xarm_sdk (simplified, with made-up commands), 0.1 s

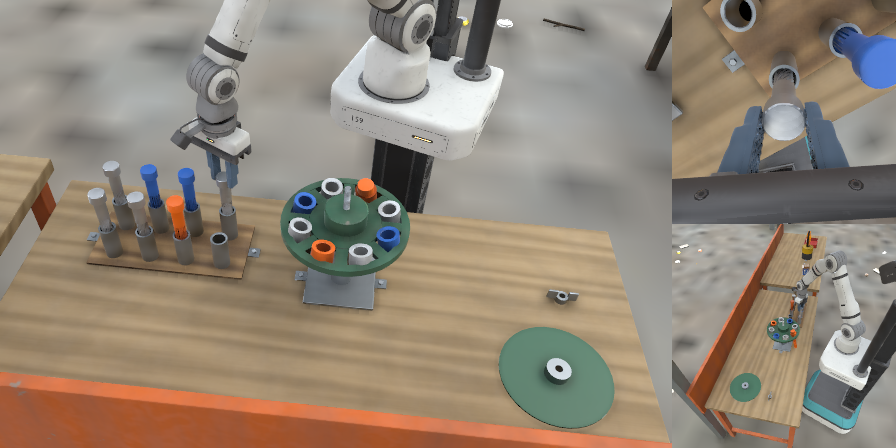R 497 -191 173, -1 0 -100, -16 -99 0, 31. Base. Camera 1255 348 992, -65 -25 -72, -41 91 4
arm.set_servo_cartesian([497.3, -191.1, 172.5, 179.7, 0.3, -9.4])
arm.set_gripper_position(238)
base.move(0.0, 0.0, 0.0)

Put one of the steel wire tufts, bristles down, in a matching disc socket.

arm.set_servo_cartesian([497.5, -191.1, 175.4, 179.8, 0.2, -9.4])
arm.set_gripper_position(155)
base.move(-0.1, 0.0, 0.0)
